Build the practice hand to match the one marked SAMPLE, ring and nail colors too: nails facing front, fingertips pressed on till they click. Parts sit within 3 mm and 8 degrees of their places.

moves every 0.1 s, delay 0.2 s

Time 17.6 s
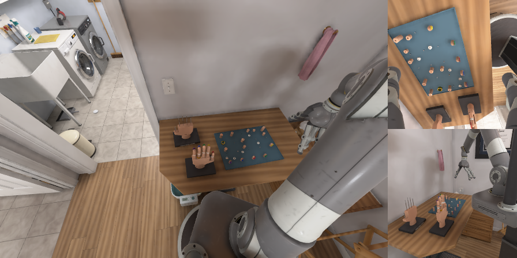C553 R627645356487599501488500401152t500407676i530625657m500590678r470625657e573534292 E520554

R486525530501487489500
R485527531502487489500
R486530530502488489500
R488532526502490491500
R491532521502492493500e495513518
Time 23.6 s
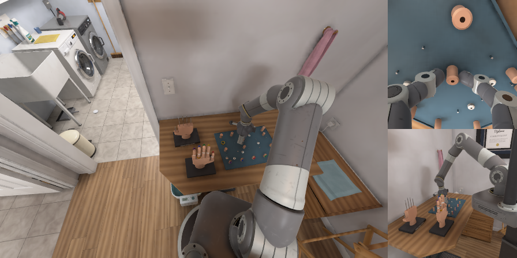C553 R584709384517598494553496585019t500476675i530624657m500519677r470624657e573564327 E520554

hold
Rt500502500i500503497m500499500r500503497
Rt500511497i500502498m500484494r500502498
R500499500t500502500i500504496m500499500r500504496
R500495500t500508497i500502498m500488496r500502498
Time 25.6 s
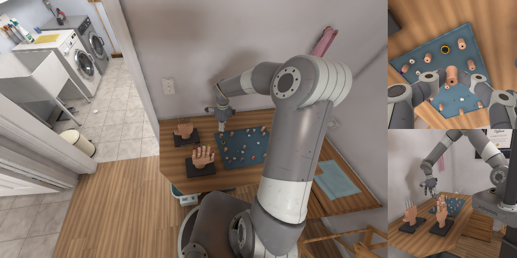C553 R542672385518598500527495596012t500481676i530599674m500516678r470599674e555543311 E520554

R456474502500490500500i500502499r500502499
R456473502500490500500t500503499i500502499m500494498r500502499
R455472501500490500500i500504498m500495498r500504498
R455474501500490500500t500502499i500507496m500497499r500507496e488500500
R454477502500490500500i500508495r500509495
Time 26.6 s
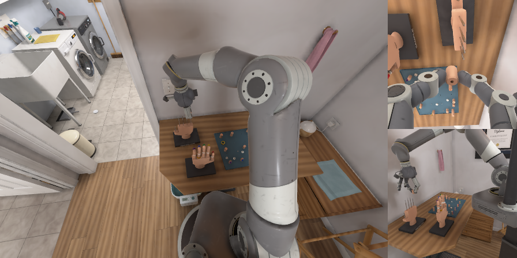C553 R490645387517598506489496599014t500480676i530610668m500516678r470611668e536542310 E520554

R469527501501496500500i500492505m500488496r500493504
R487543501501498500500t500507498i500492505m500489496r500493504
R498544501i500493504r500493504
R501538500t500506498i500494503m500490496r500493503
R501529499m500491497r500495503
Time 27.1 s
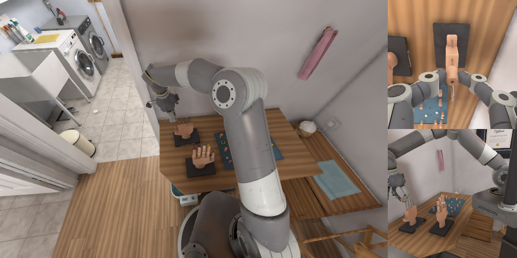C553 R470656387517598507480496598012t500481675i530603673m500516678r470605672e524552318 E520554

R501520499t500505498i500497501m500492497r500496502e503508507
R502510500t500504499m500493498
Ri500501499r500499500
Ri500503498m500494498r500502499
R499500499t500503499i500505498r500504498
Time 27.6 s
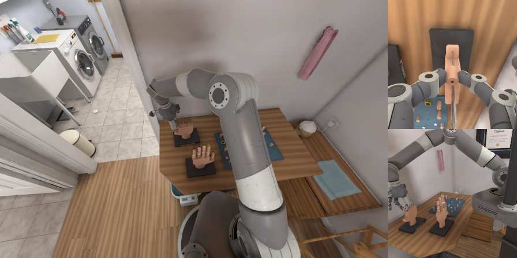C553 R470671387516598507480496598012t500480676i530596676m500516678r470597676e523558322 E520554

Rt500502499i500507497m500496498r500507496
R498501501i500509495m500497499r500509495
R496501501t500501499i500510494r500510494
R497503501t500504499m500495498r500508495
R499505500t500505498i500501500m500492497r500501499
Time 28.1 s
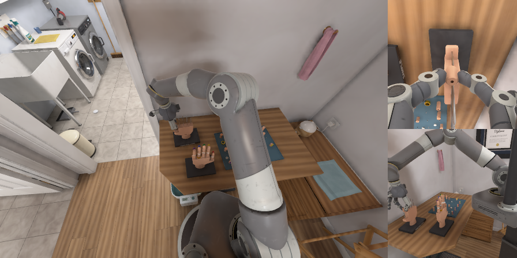C553 R469671387516598508480496598013t500480676i530604672m500516678r470603672e523558322 E520554

R500507500t500506498i500493504m500490496r500494504
R500508500t500506498i500492505r500492505
R500514500i500493504r500492505
R501519500t500507498i500493503m500490496r500493503
R501522500r500495503
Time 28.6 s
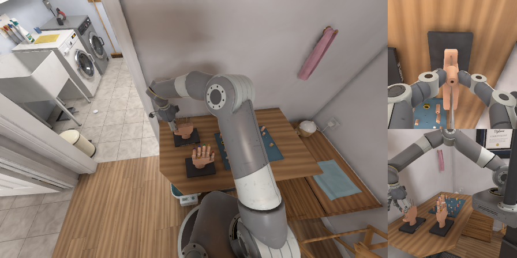C553 R468674387516598508480496598012t500480675i530604672m500516677r470605671e522560323 E520554

R500521499i500495502r500495502
R500514499t500506498i500497502
R500507500
Rt500505498i500498501m500491497
hold
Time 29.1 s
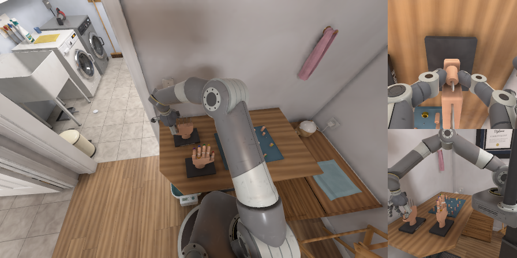C553 R468684387516598508480496598012t500481676i530596675m500516677r470596676e520565326 E520554

Rm500492497
hold
Rt500504499m500494498
R501500499t500501500m500498500
Rt500499500m500501500
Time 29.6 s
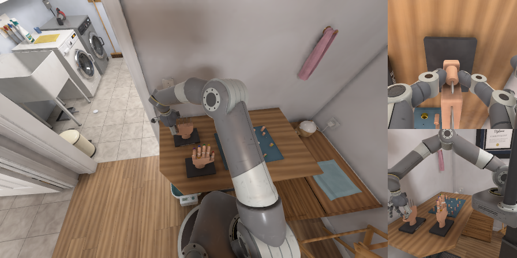C553 R468685387516598508480496598012t500480675i530594676m500516678r470595676e520565326 E520554

R500497500t500498500m500502500
R500492500t500497500m500503500
R500480500t500496500m500504500
R500468500t500495500i500515492m500506500r500514493
R500457500i500517491r500520489
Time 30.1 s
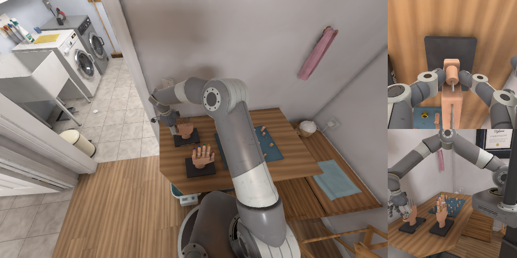C553 R468683387516598508480496598017t500478676i530594676m500519678r470595676e521564326 E520554

R501450500t500497500i500517490r500520488
R501446500i500516489r500515489
R503447500i500513490m500501500r500510492e508483487
R513454501499500500500i500509492r500507494
R527465503i500505496
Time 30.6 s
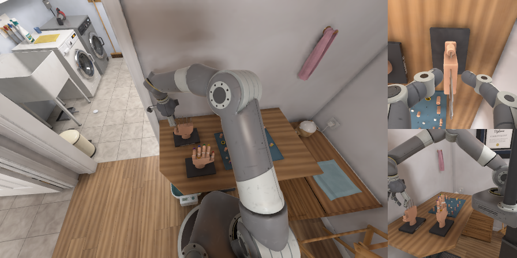C553 R468659387516598508480495598028t500473676i530615665m500524678r470617663e523553318 E520554

R540489503499501501500r500502498
R547512503499502502500i500501499
R549524504499502502500r500501499
R549526504499502502500i500501499
R548525503499502503500i500503497
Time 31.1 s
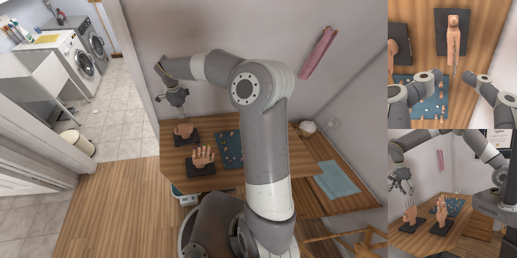C553 R485647389514599507481495598029t500473676i530625657m500525678r470624657e535545313 E520554

R548525504500502503500
R549525504500502503500i500504496
R548525504500502503500
R548525504500502503500e528506504
R549526503500502502500e529508505
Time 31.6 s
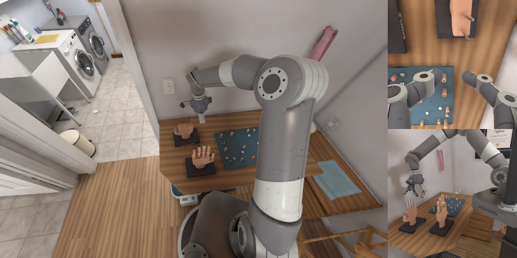C553 R512662391509599506485496599029t500473676i530621660m500525678r470624657e549544313 E520554

R549526503500502502500
R547525503500502503500
R547525504500502503500
R548525504500502502500
R548527503500502502500
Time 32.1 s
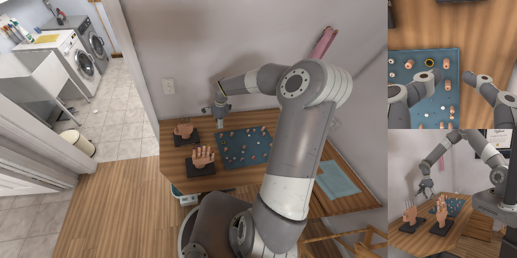C553 R539676394504600505488496599029t500473676i530622660m500525678r470624657e564548316 E520554

R545528503500502502500
R536529503500501502500
R526530502
R515525501
R506518500
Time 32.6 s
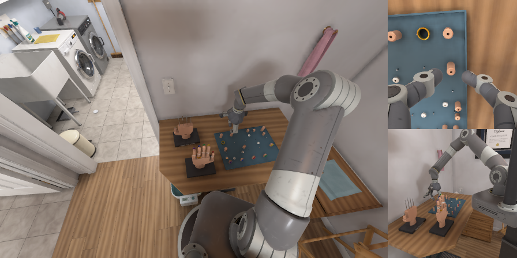C553 R563692396500600504492496600029t500473676i530622660m500525678r470625657e578558320 E520554

R502509500
R501503500
hold
hold
R499507500
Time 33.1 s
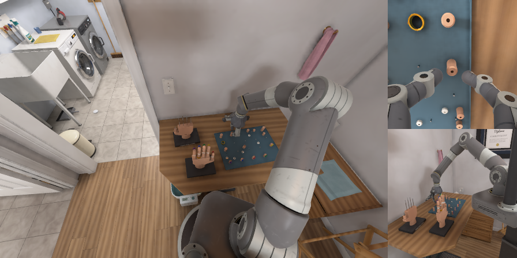C553 R567701396500600504492496600029t500473676i530622660m500525678r470625657e581563323 E520554

R499515500t500501500i500503497m500499500
R499516500t500505499i500502498m500493498r500498502
R500512500t500501500i500503497m500499500r500501500
R500506500t500507498i500502498m500491497r500497503
Rt500500501i500505496m500502501r500500499
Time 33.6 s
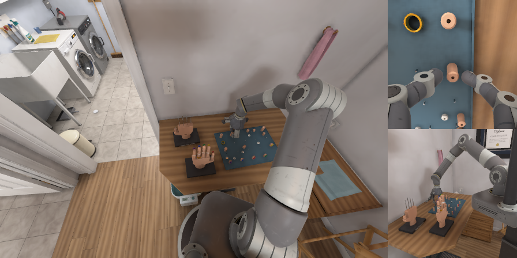C553 R567706396500600504492496600026t500474676i530621660m500523678r470624657e580566325 E520554

R501500500t500499500m500502501
Rt500502501i500504496m500499502
Rt500503499i500501499m500496499r500503497
Rt500512496i500496504m500482493r500502498
Rt500502499i500501500m500497499r500505495
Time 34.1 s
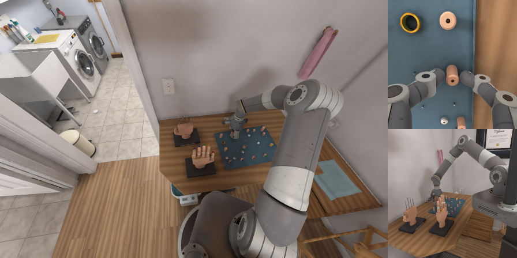C553 R567707396500600504492496600022t500476676i530624657m500521678r470620661e580567326 E520554

Rt500510497i500497503m500485495r500503497
Rt500519492i500495504m500472487r500499500
R500499500t500524489i500491507m500464480r500496503
R500494500t500522490i500491507m500468483r500495504
R499488500t500520492i500494504m500470485r500497502
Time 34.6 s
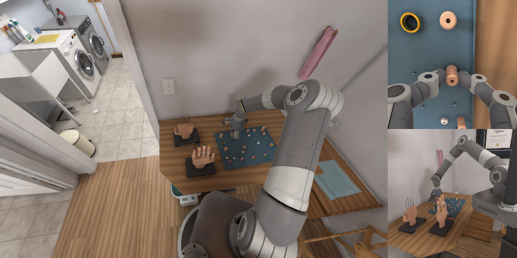C553 R567707396500600504492496600011t500481675i530621661m500515677r470617664e580567326 E520554

R497480499t500518492i500498502m500472486r500498501e502489492
R493474499t500517493m500474487r500498501
R484468499t500516494i500501499m500475489r500495503
R474465498t500515494m500476489r500494504
R466464498i500497502m500477489r500494503
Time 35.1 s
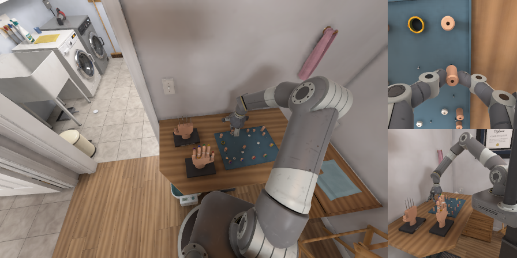C553 R566699396500600505492495600011t500481675i530608670m500515677r470609669e580562322 E520554

R462467497t500514494i500496502m500478490
R461468497t500513495m500479491r500498501
R460468498m500480491r500496502
R460469498t500512495i500496502r500495502
R461469497i500495502m500481492r500497501
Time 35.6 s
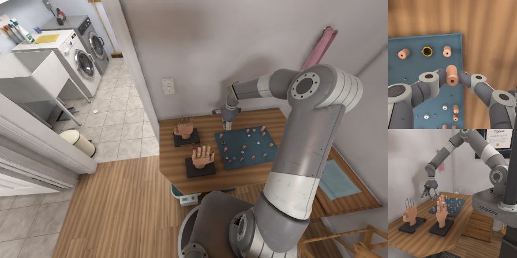C553 R547680395500600505492495600011t500481675i530604672m500515677r470602673e570550316 E520554

R461468497i500495502r500497501
R461468497i500496502r500497501
R460469498t500512496i500496502
R460469498e486494495
R461469497
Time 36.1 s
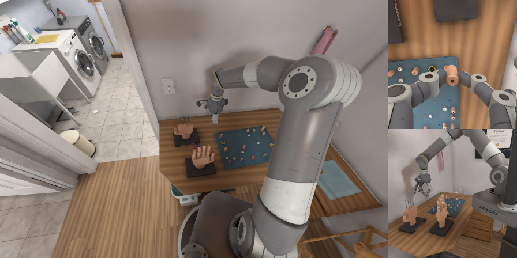C553 R525662393500600505492495600011t500481675i530598675m500516677r470596675e559543311 E520554

R461470497
R457473497t500510496m500483493
R454479497m500484493
R453487497t500509496m500485494
R453495497
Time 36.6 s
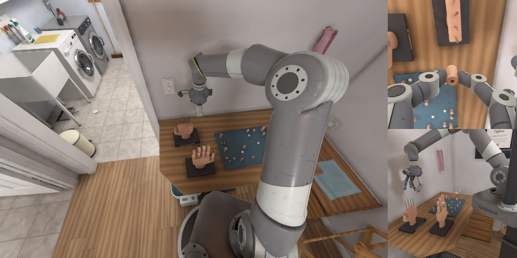C553 R502645391500600505492495600011t500481675i530595676m500515677r470595676e550540309 E520554

R459504498
R467511498
R480514498t500511496m500483493
R491514499t500512496m500482493
R498508500m500481492
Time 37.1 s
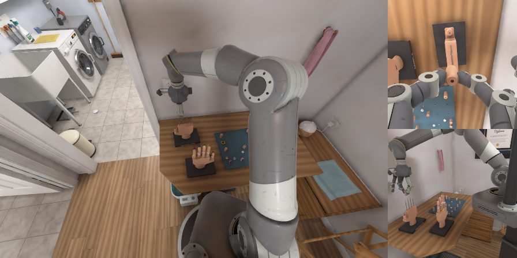C553 R479644389500600504492496600012t500481675i530595676m500515677r470595676e538545313 E520554

hold
Rt500511496m500482493
Rt500510496m500484493
R500501500t500509497m500485494
R500504500t500508497m500486495
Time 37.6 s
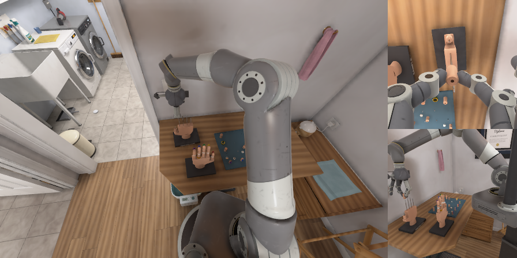C553 R476648389500600504492496600011t500481675i530595676m500516677r470595676e537546315 E520554

R500507500m500487495
R500508500
R501508500t500507497m500488495
R501512500
R500518500
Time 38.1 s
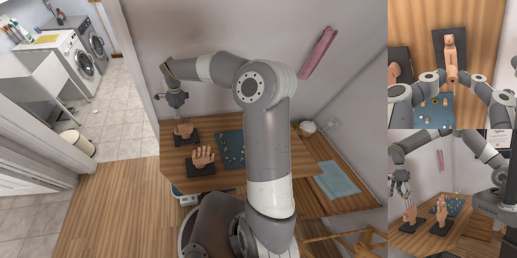C553 R476650389500600504492496600012t500481675i530595676m500516677r470595676e537547316 E520554

R500520500e502508508
R500520499t500509497m500486495
R500520499m500485494
R500519500t500510497
R500520500t500509497
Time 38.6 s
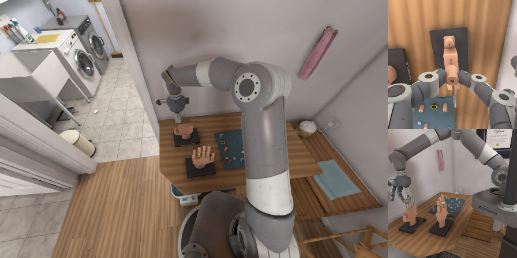C553 R476660389500600504492496600012t500481675i530595676m500516677r470595676e537550319 E520554

R500519500
R500513499t500508497m500487495
R500506499
R500502500t500507497m500488495
Rt500507498
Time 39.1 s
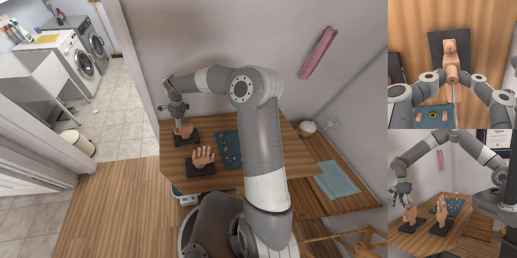C553 R476670389500600504492496600012t500481675i530595676m500516677r470595676e536554322 E520554

Rm500489496
hold
Rt500506498m500491497
R500500499t500502499m500497499
Rt500499500m500501500
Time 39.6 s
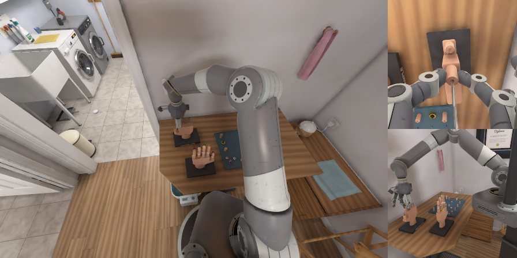C553 R476671389500600504492496600012t500480676i530595676m500516677r470595676e536554322 E520554

R500497500t500498500m500502500
R500492500t500496500m500503500
R500484500t500495500m500503500
R501480500t500495500i500514492m500506500r500514493
R501487500i500519489r500517491
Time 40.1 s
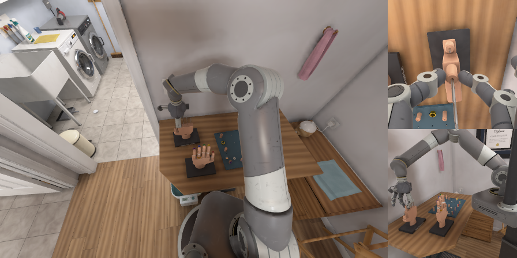C553 R476668389500600504492496600018t500478676i530595676m500519678r470595676e536554322 E520554

R500496500i500520488r500517490
R500500500i500516488r500516489
Rt500499500i500511491r500513490
Ri500507494r500509493
Ri500504497
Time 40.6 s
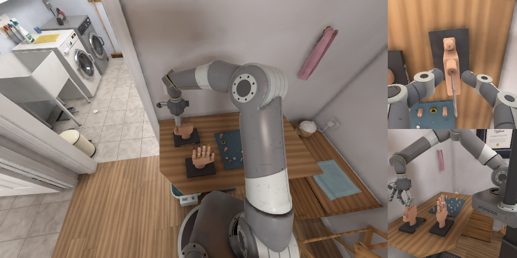C553 R476664389500600504492496600028t500474676i530619662m500524678r470618662e536551320 E520554

Rt500496501m500504501r500504496
Rt500481506m500519505r500502498
Rt500457506m500541505r500502498
Rt500444500m500550500r500504496
Rt500452495m500546495r500504496
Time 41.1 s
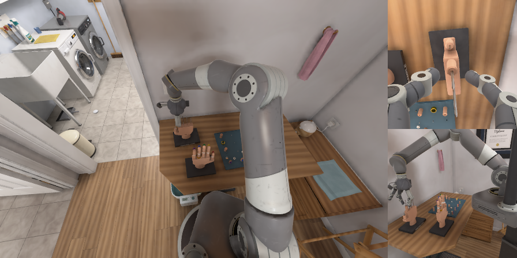C553 R476664389500600504492496600050t500463679i530624657m500536682r470622660e536551320 E520554

Rt500469493
Rt500486495
Rr500504496
Rr500503497
R506500498t500507500m500492500
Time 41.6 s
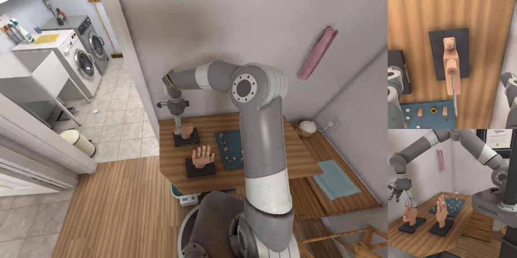C553 R476664389500600504492496600152t500409677i530624657m500589678r470622659e536551320 E520554

R517500496t500511500m500489500
R529499493500499500500t500511499m500489499r500503497
R538499490500497500500t500509499m500490499
R544500488500497500500t500507499m500489499
R547500487499497500500t500506500m500488500e529486485
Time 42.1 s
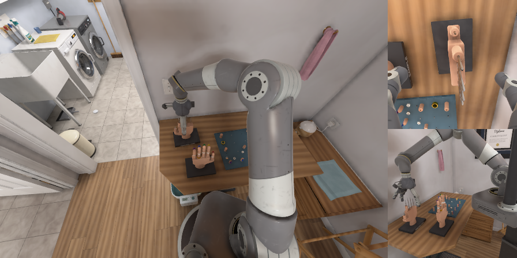C553 R485664387500600505490495599134t500420676i530624657m500577678r470621660e540548317 E520554

R548499487499496500500t500507500m500487500
R548500488499496500500t500507500m500487500
R547501487499496500500t500508500m500488500
R548503487499495500500t500508500m500487500
R547510488499495500500t500509500m500488496
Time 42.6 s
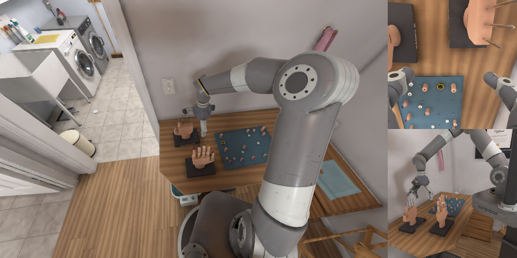C553 R512664380499600504483496598105t500430676i530624657m500558678r470620661e555540308 E520554

R544519489499496500500t500509500m500488491
R541525490499496499500t500510500m500487484
R540527490500495499500t500510500m500488487
R540527489500495500500t500510500m500489492e522508502
R540527489500496500500t500510496m500490497e523510503
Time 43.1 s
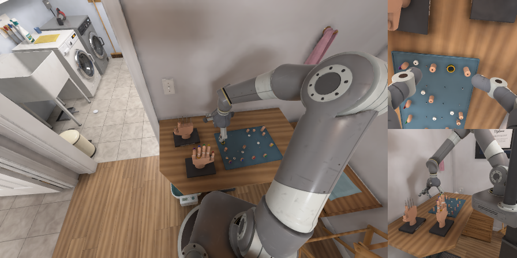C553 R537673374499600503473497596071t500442676i530624657m500536665r470620661e566538303 E520554

R540528490500496499500t500512490m500489499e521510503
R539528489500495499500t500512486m500494500
R540527489500496500500t500512486m500495500
R541527489500496500500t500510490m500496500
R540528489500496500500t500508495
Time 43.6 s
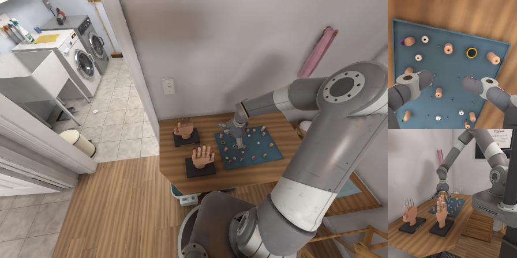C553 R559688368499600503465497593039t500460665i530624657m500523660r470620661e579544305 E520554

R538527490500497499500t500506499
R532528492500498499500t500505501
R522529494500498500500t500507501
R512527497t500506500
R505521499500500499500t500505500
